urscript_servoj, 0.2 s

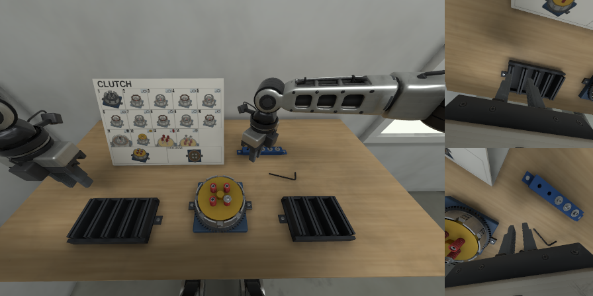R joints 93 32 -102 101 91 -79 22, 431 -105 939, -1 0 -100, 73 -69 -1, 16. L joints 22 90 -22 128 90 -90 38, 310 360 982, 0 0 -100, 0 -100 0, 30. Torso joints 438. Base. Head 0 47. Camera 120 0 1311, 68 0 -73, 0 -100 0
servoj([1.6287, 0.5559, -1.7866, 1.7681, 1.5919, -1.3792, 0.3911]) # right
rq_move(219) # right
servoj([0.3819, 1.5653, -0.3825, 2.2267, 1.5666, -1.5779, 0.6567]) # left
rq_move(185) # left
set_torso([0.438])
set_base([0.000, 0.000, 0.0000])
set_head([0.0015, 0.8203])

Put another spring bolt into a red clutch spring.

servoj([1.6080, 0.5608, -1.7926, 1.6292, 1.5910, -1.3648, -0.2050]) # right
servoj([0.3901, 1.5649, -0.3745, 2.2269, 1.5763, -1.5907, 0.6570]) # left
set_torso([0.434])
set_base([0.000, 0.000, 0.0001])
